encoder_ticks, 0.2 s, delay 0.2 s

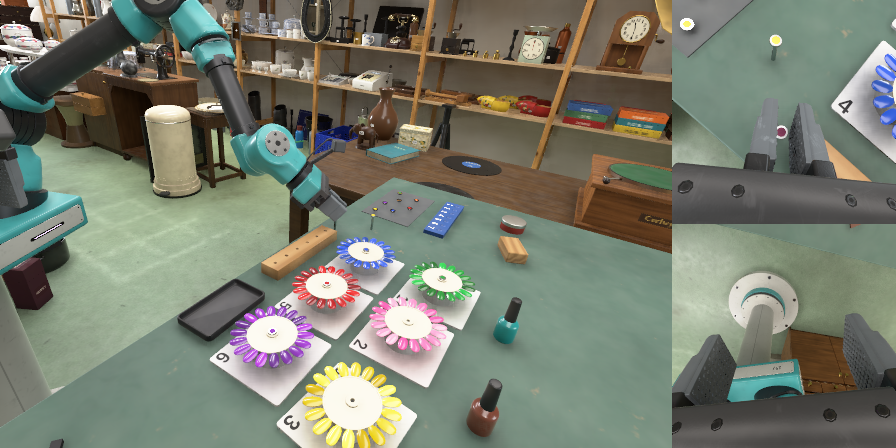R joints -12 15 117 -24 55 28, 503 -254 223, 0 0 -100, 0 -100 0, 94. L joints 3 48 102 -141 30 -47, 794 219 53, 74 14 -66, 18 -98 0, 14. Camera 890 -495 401, -12 88 -47, 98 17 7
1906,2218,3385,1772,2669,2365,94,2086,2595,3213,449,2384,1515,14

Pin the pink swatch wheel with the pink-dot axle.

1906,2218,3385,1772,2669,2365,94,2084,2592,3214,454,2382,1510,0
